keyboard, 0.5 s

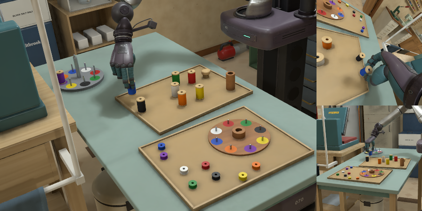R -155 632 1244, 0 100 0, -6 0 -100, 22, tips 15 29 124, 24 66 125, 6 66 125, -10 41 59, -21 40 53. Base. Camera 1501, -5 51 86, 100 10 0

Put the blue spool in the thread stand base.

> a53 r63 w58 e11 x15 ring 0 0 -2 little 0 1 -1
